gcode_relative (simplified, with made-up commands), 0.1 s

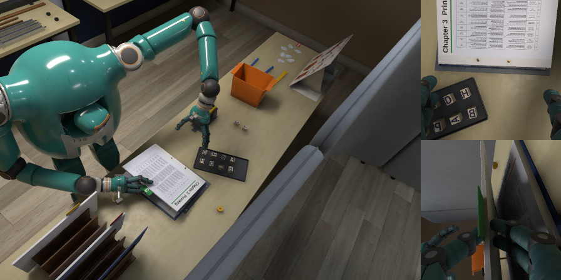R 368 100 71, 49 86 -15, -5 -14 -99, 6, tips 0 -15 145, 12 7 145, -12 9 146. L 332 343 174, 9 -35 -93, -97 -22 -1, 126, tips 0 75 145, 12 -74 147, -12 -74 147. Base. Camera 870 -216 1152, -38 49 -78, 65 75 15

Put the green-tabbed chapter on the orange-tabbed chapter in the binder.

T1 G91 G1 X0.6 Y0.0 Z-5.1 A-2.8 B2.5 C-0.5 S8.0
T1 M100 (middle) 0.0 1.1 0.1
